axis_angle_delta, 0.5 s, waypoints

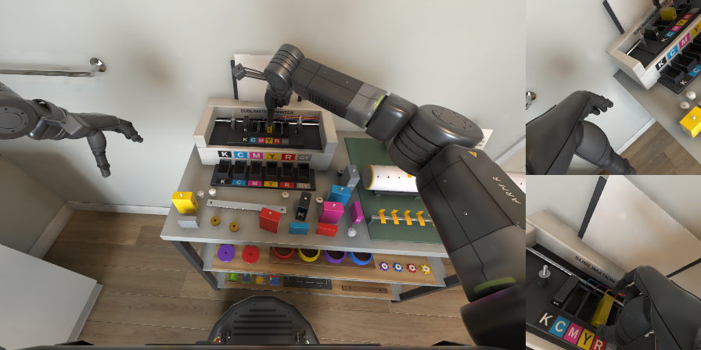R 643 -22 158, 0 8 -100, 100 -7 0, 37, tips 16 11 124, 15 80 125, 6 45 63, -10 43 56, -22 41 51. L 438 342 194, 0 0 -100, -97 25 0, 96, tips 15 12 123, 21 -106 124, 4 -106 125, -13 -107 122, -28 -104 102. Base. Head 0 50. Camera 81 2 562, 62 0 -78, 0 -100 0

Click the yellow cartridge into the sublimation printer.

right position: 0.0 0.0 1.4; rotation: -0.99 0.11 -0.01 4.4; gripper: 3.7; thumb: 0.0 0.0 0.0; index: 0.0 0.1 0.0; middle: 0.0 -0.2 1.1; ring: 0.0 -0.2 0.6; little: 0.1 -0.2 0.9
left position: 0.0 0.0 0.0; rotation: -0.43 0.90 -0.02 0.1
base: 0.0 0.0 0.0
